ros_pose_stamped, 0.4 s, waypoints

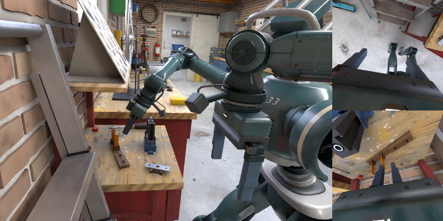R 522 -182 106, 47 -1 -88, 9 99 4, 20. L 320 266 227, 0 0 -100, 0 -100 0, 110. Base. Camera 491 575 444, -15 -94 -32, -99 13 6
right_pose: {position: {x: 0.5223, y: -0.1820, z: 0.1063}, orientation: {x: 0.050, y: 0.968, z: 0.009, w: 0.244}}
right_gripper: {position: 0.0199}
left_pose: {position: {x: 0.3202, y: 0.2659, z: 0.2269}, orientation: {x: 1.000, y: 0.000, z: 0.000, w: 0.000}}
left_gripper: {position: 0.1100}
base: {forward: 0.0000, left: 0.0000, turn_left: 0.000}

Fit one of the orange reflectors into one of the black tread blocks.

right_pose: {position: {x: 0.5609, y: -0.2078, z: 0.1030}, orientation: {x: -0.155, y: 0.941, z: 0.047, w: 0.297}}
base: {forward: -0.0001, left: -0.0001, turn_left: 0.000}
